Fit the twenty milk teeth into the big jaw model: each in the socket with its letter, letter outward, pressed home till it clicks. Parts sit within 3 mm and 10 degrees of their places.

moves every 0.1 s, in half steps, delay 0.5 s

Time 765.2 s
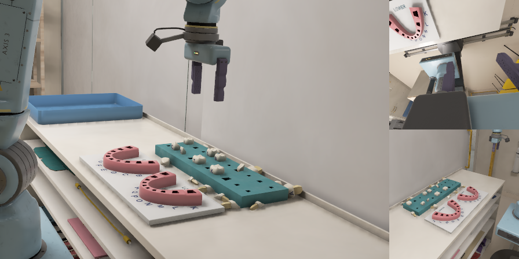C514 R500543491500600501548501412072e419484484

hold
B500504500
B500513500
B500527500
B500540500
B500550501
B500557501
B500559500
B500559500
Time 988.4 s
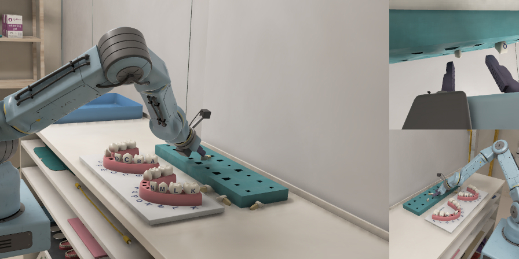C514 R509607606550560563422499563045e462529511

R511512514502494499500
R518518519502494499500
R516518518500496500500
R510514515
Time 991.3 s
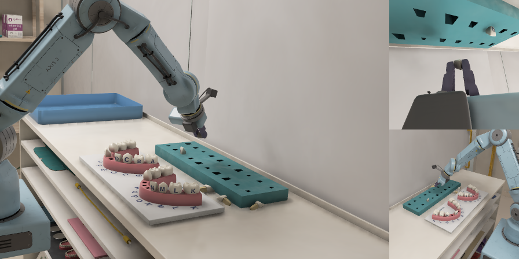C514 R509593604532578554413502549014e442505536

R457506422456458519500
R453504410457452510500
R450504400457446500500
R450504394460442491500
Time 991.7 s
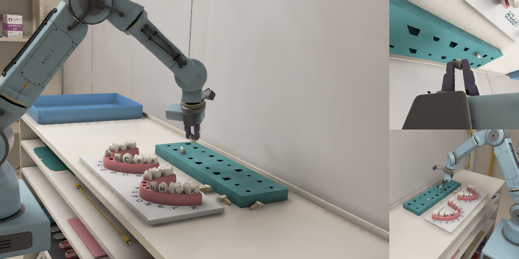C514 R501593592505596529404496528014e436502547

R450502394464440483500
R452502400466442476500
R457506409466446476500
R462512416466452479500
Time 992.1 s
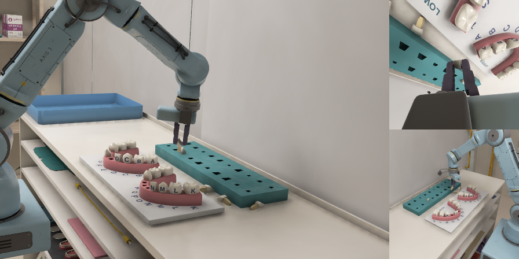C514 R491593573493600497400493495014e431499548

R470522432471460482500
R475530449477468487500
R483534468485480494500
R490532487493492498500
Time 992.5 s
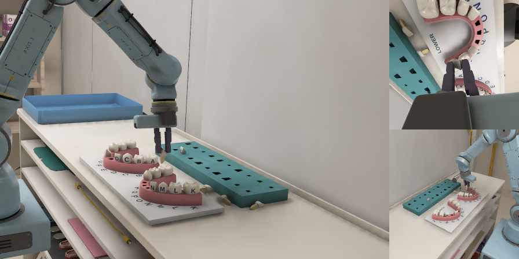C514 R481594551515595473410502456014e416491545

R496522498497496500500
R498510501
hold
hold
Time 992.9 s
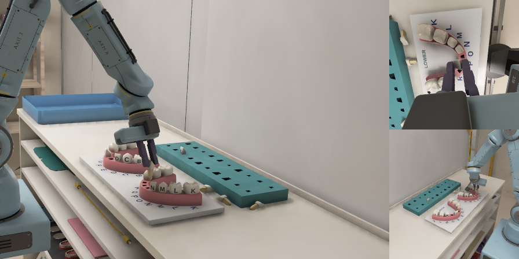C514 R476599539532587463423501436014e412490546

R500502500
hold
hold
R499506498499500498500
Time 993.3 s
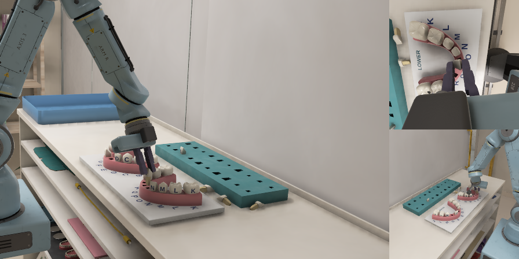C514 R476601539532587462424500435014e414490547

R499512498499500496500
R500516500
R500518500
R500522500
R499522498
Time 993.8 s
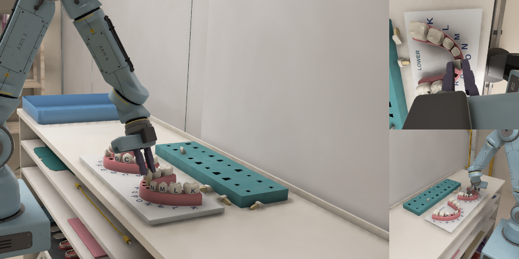C514 R476602539533587462424500435014e414491547

R499522498
R502518499
R502516499
R503518498
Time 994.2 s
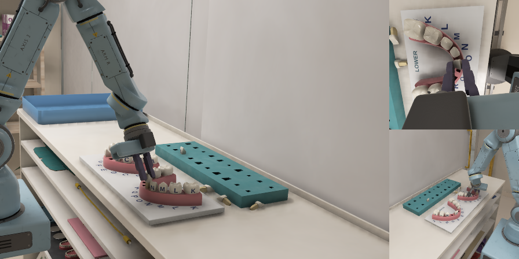C514 R476605539534586462424502435014e416492549

R503520498
hold
R502512499
R500506500
